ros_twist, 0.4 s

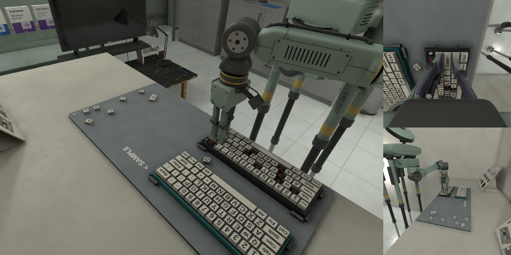R 567 23 54, 0 0 -100, -99 -14 0, 21. Camera 949 334 440, -51 -59 -62, -79 60 8

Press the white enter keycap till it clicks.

twist: {linear: {x: 0.000, y: -0.002, z: 0.012}, angular: {x: 0.00, y: 0.00, z: 0.00}}
gripper: {position: 0.000}
